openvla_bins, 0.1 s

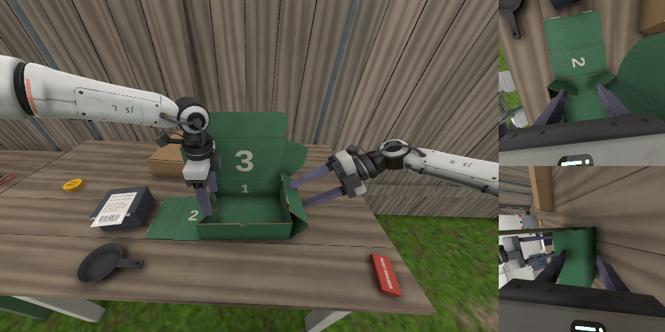R 156 88 513, -82 45 36, 57 75 35, 74. L -117 99 498, 0 78 63, 0 -63 78, 78. Base. Camera 474, 0 -78 -62

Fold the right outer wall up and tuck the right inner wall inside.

121 129 129 131 130 121 148 128 128 128 128 128 128 158 128 128 128
